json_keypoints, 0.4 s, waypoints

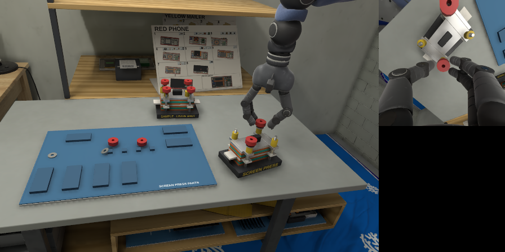R 593 -334 122, 0 0 -100, 88 47 0, 33, tips 0 -28 176, 15 27 178, -15 27 178. Base. Camera 170 296 522, 66 -54 -52, -60 -80 7
{"arm": {"points": [592.7, -334.4, 242.4, 569.7, -346.8, 122.3, 616.3, -322.0, 122.5], "thumb": [0.0, -27.9, 176.3], "index": [15.2, 27.4, 177.7], "middle": [-15.2, 27.4, 178.2]}, "base": [0.0, 0.0, 0.000]}

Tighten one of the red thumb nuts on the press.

{"arm": {"points": [594.6, -336.3, 242.0, 586.7, -362.6, 122.0, 602.9, -310.1, 122.0], "thumb": [0.0, -28.6, 176.2], "index": [15.2, 28.3, 177.6], "middle": [-15.2, 28.6, 178.1]}, "base": [0.4, 0.3, 0.001]}
